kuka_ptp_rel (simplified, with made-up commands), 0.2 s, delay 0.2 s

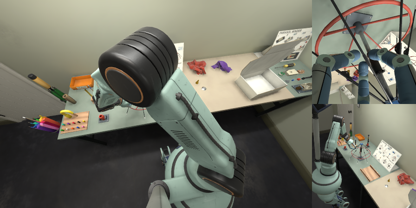R joints -51 37 105 -62 51 110, 414 294 173, 49 -36 -79, 83 -9 55, 16, tips 0 -16 146, 15 9 147, -13 6 146. Torso joints 283. Base. Camera 35 199 774, 45 -8 -89, -18 -98 0

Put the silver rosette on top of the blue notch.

GRIP(18.1)
SET_middle({middle_x 1.0, middle_y 0.3, middle_z 0.1})
